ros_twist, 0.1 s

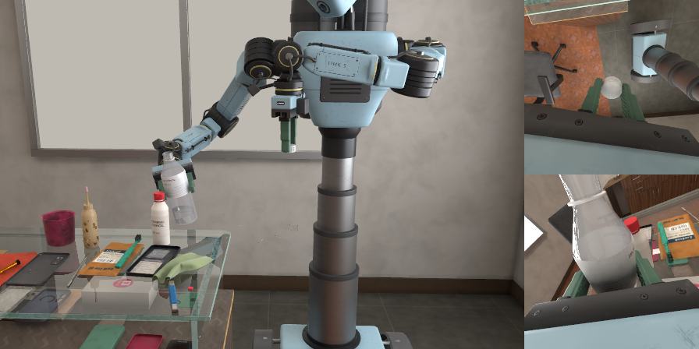R 276 -447 118, 92 28 -26, 23 -95 -22, 63. L 351 -161 258, 0 1 -100, -94 34 1, 31. Camera 1553 -185 493, -97 -3 -25, -3 100 0

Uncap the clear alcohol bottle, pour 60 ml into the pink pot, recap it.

right_twist: {linear: {x: 0.009, y: -0.239, z: -0.011}, angular: {x: 0.44, y: 0.41, z: -0.24}}
right_gripper: {position: 0.058}
left_twist: {linear: {x: 0.000, y: 0.000, z: 0.000}, angular: {x: 0.00, y: 0.00, z: 0.00}}
left_gripper: {position: 0.025}
